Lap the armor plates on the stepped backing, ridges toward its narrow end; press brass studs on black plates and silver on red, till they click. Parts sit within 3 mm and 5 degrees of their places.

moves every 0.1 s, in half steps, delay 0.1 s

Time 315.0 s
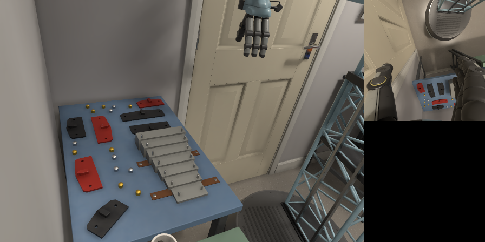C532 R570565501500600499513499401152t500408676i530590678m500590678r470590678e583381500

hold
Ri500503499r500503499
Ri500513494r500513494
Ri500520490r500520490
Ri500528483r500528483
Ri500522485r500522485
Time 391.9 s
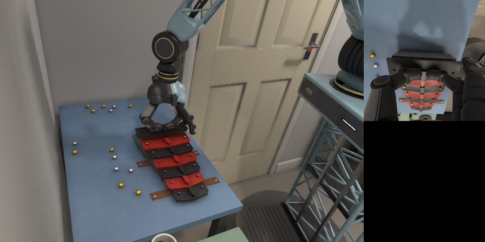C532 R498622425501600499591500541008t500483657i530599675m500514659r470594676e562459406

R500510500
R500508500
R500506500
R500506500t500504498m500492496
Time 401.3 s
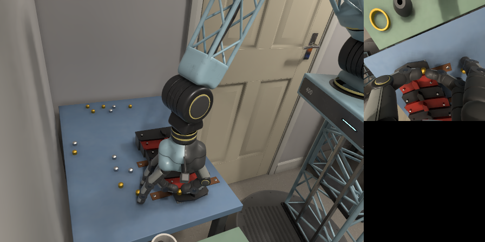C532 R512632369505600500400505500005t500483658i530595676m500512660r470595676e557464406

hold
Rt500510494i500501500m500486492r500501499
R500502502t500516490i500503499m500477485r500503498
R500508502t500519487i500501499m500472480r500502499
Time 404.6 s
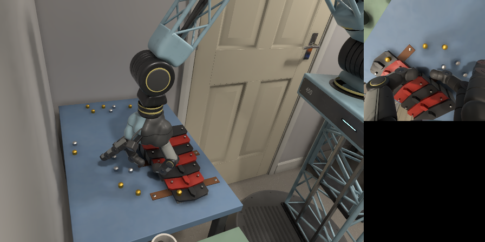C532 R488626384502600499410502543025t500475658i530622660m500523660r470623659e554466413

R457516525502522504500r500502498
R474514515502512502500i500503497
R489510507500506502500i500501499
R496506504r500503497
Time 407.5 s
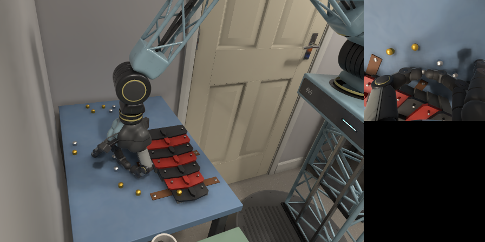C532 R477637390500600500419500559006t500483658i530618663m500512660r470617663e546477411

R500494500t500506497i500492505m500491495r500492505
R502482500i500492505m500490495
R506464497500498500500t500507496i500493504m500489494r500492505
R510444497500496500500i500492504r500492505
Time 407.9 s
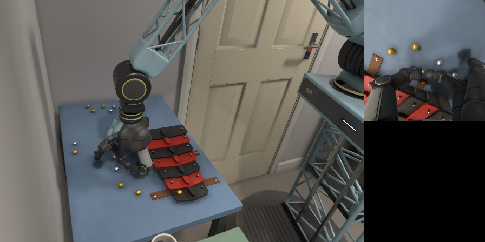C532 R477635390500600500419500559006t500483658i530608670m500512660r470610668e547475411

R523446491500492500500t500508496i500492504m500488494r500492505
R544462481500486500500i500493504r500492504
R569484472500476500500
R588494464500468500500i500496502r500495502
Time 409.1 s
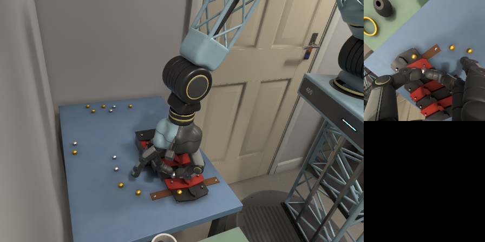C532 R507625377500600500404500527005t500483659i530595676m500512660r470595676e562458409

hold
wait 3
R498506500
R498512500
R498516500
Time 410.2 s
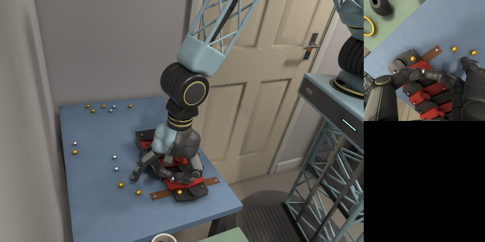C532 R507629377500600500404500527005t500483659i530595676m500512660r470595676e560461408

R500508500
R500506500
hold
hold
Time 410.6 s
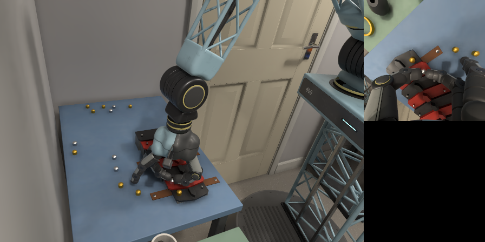C532 R507631377500600500404500527005t500483659i530595676m500512660r470595676e559462407

hold
R500502500t500512492i500503499m500481488r500503499
R500504500t500518488m500473481
R500508500t500519487i500501499m500472480r500501500
R500516500i500498500
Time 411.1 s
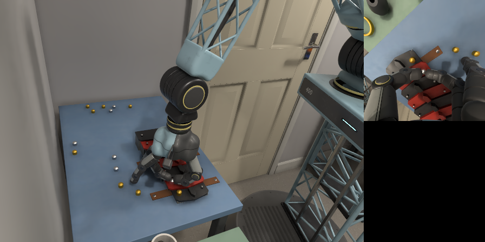C532 R507631377500600500404500527005t500484658i530597675m500512660r470597675e559462407

R500522500i500498501m500471480r500498501
R500526500t500519488
R500526500
R500522500
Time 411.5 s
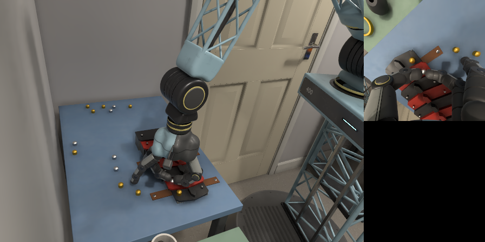C532 R507632377500600500404500527006t500483657i530596676m500512659r470596676e558463407

R500514500
R500506500
R500500500
R500496500
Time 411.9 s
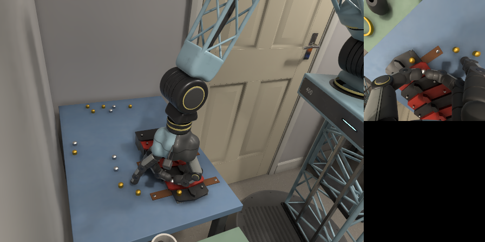C532 R507631377500600500404500527005t500483658i530595676m500512660r470596676e559463407

R500496500
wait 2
R500500500t500510494m500484490
Rt500500499m500499500
Rt500499500m500501500
R500496500t500499500
R502486500t500499500m500502500
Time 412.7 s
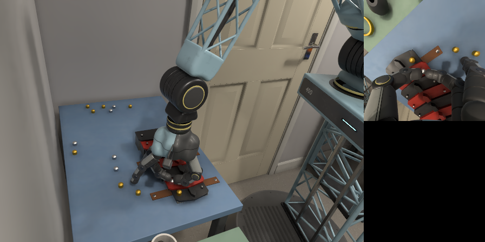C532 R507631377500600500404500527005t500483659i530595676m500512661r470596676e559462407

R500476500t500498500m500502500
R496472498500502500500t500495500i500504498m500506499r500504498
R490480497500506500500t500493499i500516491m500508499r500515492
R475490491500516500500t500493499i500519489m500508499r500520489
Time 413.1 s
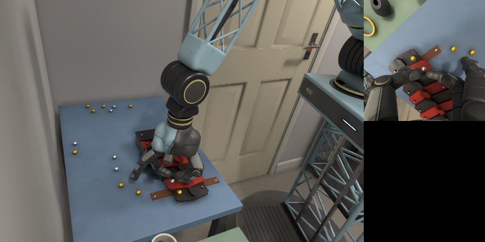C532 R507627377500600500404500527010t500481659i530596676m500515661r470596676e561460408

R460496486500528500500t500496499i500518489r500519488
R443500480500540500500i500515489r500513490
R433502475500546500500i500510492r500506495
R435508477500544500500i500506495r500509492
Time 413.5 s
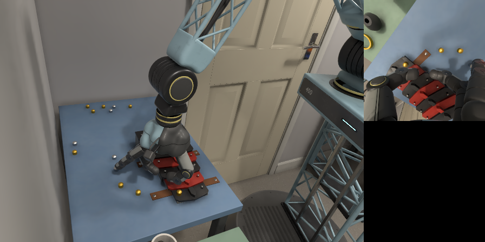C532 R498625374500600500411500546023t500476658i530618663m500522660r470617664e560462405

R445512480500538500500i500503497
R462514486500526502500r500505496
R475514493500516502500i500502498r500504496
R490510497
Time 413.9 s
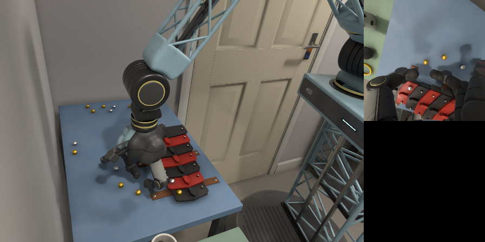C532 R487628370501600500427500569024t500475658i530622659m500523660r470622659e555470399

R498506500i500504496r500502498
hold
hold
Ri500503497
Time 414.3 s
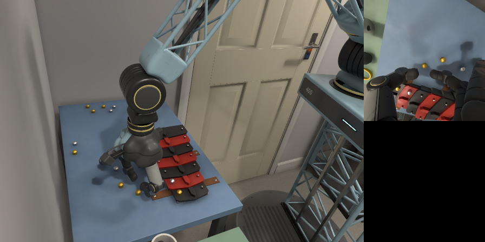C532 R485629370500600500429500571024t500475658i530622660m500523660r470625656e554471398

Ri500503497
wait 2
R498508502500502500500t500501500m500499499r500499501
R498518502t500503499i500502498m500495498r500497503
R498524500t500501500i500504496m500499500r500499501
R498524500t500503499i500502498m500495498r500497502
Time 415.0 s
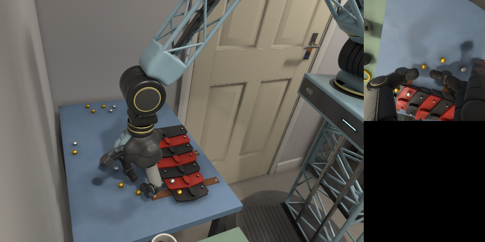C532 R485631370500600500430500571022t500476657i530620661m500521659r470625657e553472398

R498520500t500500501i500505496m500501501r500501499
R500518502m500500501
R500512500t500503501m500497502
R500506500t500505500m500496501
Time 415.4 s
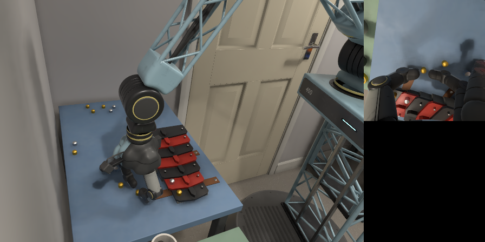C532 R485636370500600500430500571019t500477658i530621660m500520659r470621660e551475397

Rt500505500m500495500r500502498
Rt500505500m500494500
Rt500504500m500495500
Rt500504500m500495500
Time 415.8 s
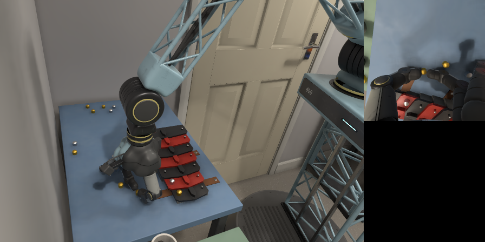C532 R485637370500600500430500571009t500482658i530623659m500514660r470622659e551476397

Rt500500499m500497498r500502498
Rt500501497i500499501m500495496r500500499
R500500500i500497502r500498501
R502488500t500504498i500497503m500495498r500498501
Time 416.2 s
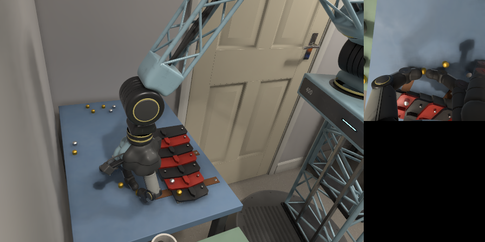C532 R485637370500600500430500571006t500483658i530622659m500512660r470621661e551476397

R502472500i500497503r500500499
R504450502500496500500i500494505m500494498r500501499
R511438507500490500500t500505498i500495504m500493497r500502499e525456525
R520446518500480500500m500492496r500501499
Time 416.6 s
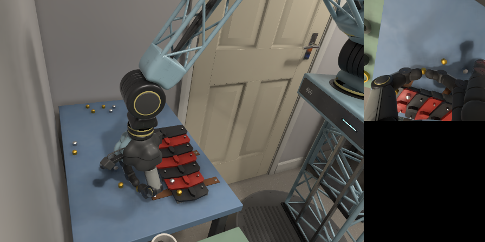C532 R485631370500600500429500570006t500483658i530618663m500512660r470613667e554472398

R532464531500468500500t500506497i500499501m500491495r500501499
R543486541500456498500i500499501m500490495r500498501
R552496548500446498500t500507497i500498501r500494504
R550500549500448500500t500508496i500497502m500489494r500493505
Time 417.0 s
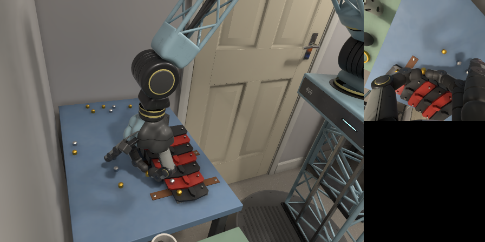C532 R492623376500600500415500552006t500483658i530613667m500512660r470613666e558463406

R543502539500456500500i500498501m500488494r500492505
R529502527502468500500
R518504516502480498500i500501499
R509504507r500496502
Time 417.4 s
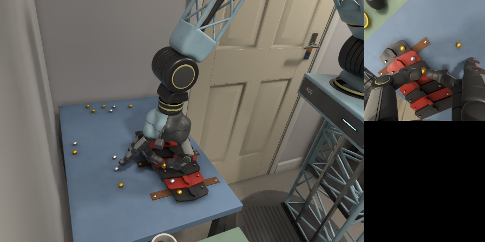C532 R501623384499600500402499522005t500483658i530606672m500512660r470604672e561458414

hold
Rm500488493r500496502
hold
Ri500505497r500497501
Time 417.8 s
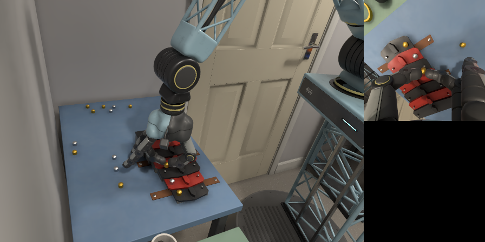C532 R502623385500600500402500518005t500483658i530603673m500512660r470600674e560458415

hold
Rr500497501
Rr500497501
hold
hold
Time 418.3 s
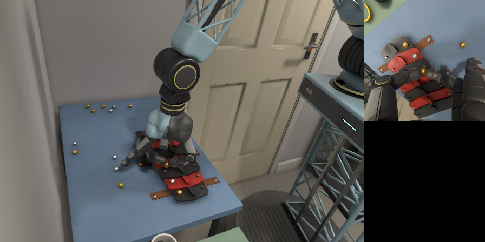C532 R502623385500600500402500518005t500483658i530608671m500512660r470595676e560458415

R498506500
R498512500
R498516500
R498516500
R500514500
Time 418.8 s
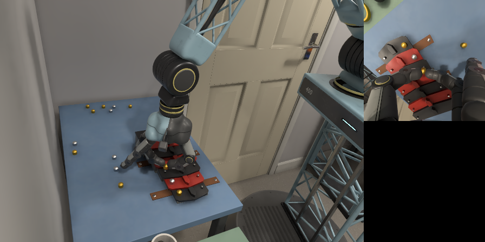C532 R502626385500600500402500518005t500483658i530608671m500512660r470595676e559460414

R500512500
R500510500
R500510500
hold
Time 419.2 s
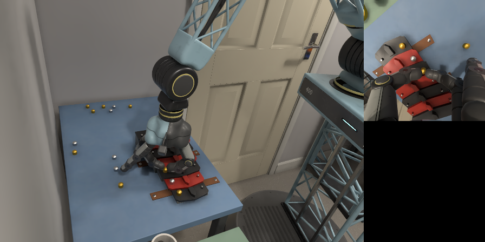C532 R502628385500600500402500518005t500483658i530608671m500512660r470595676e558462414

hold
hold
R500502500t500513492i500502499m500481488r500503499
R500504500t500518488m500473481
R500508500t500519487i500501499m500472480r500501500
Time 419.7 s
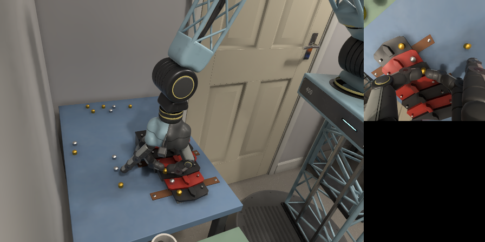C532 R502629385500600500402500518005t500483658i530608670m500512660r470597675e557462413

R500516500m500471480r500498501
R500522500i500501499
R500526500t500519488m500471480r500498501
R500524500
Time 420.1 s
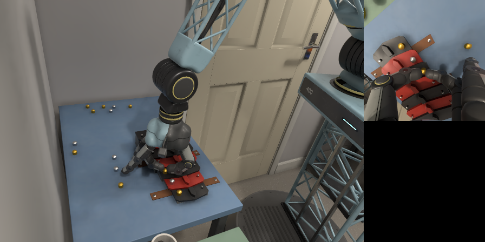C532 R502630385500600500402500518006t500483658i530604673m500512660r470596676e557463413

R500522500500500500500
R500514500
R500506500
R500500500
R500496500
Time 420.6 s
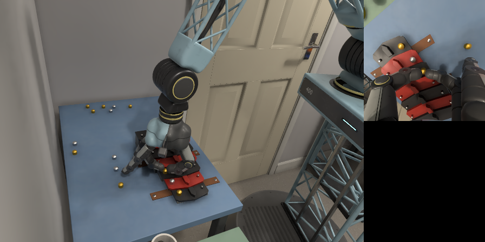C532 R502630385500600500402500518005t500483658i530604673m500512660r470595676e557462414

R500494500
R500496500
Ri500504497m500471478r500499500
hold
Rt500515490i500504498m500477484
R500500500t500505497i500502499m500491495r500501500
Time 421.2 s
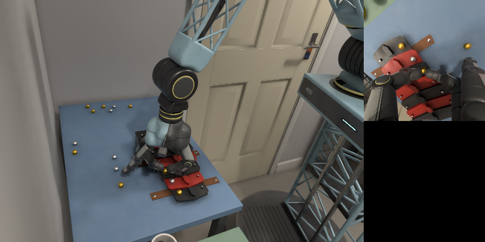C532 R502629385500600500402500518005t500483659i530602674m500511661r470594677e557462414

Rt500499500i500501499m500500501
Rm500501500
R500496500t500499500
R500488500t500498500i500498502m500502500
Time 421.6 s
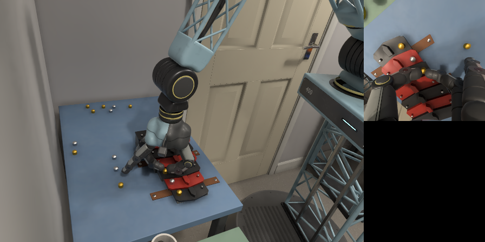C532 R502629385500600500402500518005t500483659i530603673m500511661r470595676e557462413

R500478500t500496500i500500501m500505500r500504498
R494478501t500494499i500508495m500508499r500512493
R482488502t500492499i500513491m500509499r500517490
R460496507500504500500t500495499i500516488m500507499r500518489
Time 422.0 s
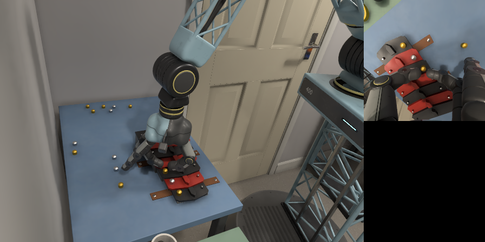C532 R501626385500600500402500518013t500479659i530605672m500516661r470599674e559460414

R437500509500508500500r500517488
R407500513500510500500i500509493r500512491
R389502515500510500500i500505496r500508493e452552520
R393508514500510500500i500505496
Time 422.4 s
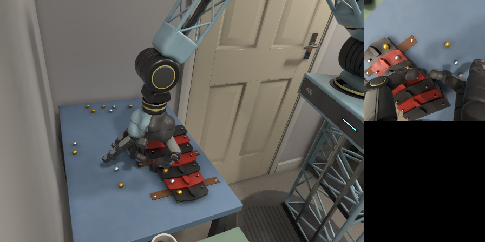C532 R488625387500600500403500523024t500475658i530617663m500522660r470620661e554465416

R411514512500508500500t500501500i500505496
R437516509500506502500i500505495
R460516507500504502500r500501499
R482510502
